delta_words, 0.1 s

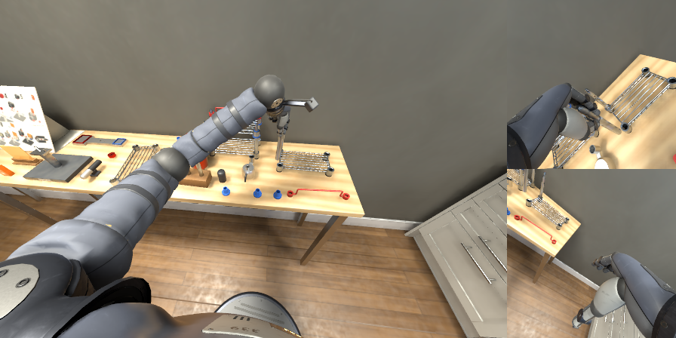R 503 255 86, 0 100 0, 10 0 100, 96, tips 15 -12 123, 21 106 124, 4 106 125, -13 107 122, -28 104 102. L 100 357 511, 5 100 7, -36 8 -93, 3, tips 15 -36 124, 24 -55 126, 6 -53 125, -10 -43 56, -22 -42 50. Camera 576, 0 74 68, 100 0 0

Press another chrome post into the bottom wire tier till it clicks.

R right 0 L right 15 down 22 away 6 tipaway 0 close 3t501488496i498509497m500503499r500501500l500500500
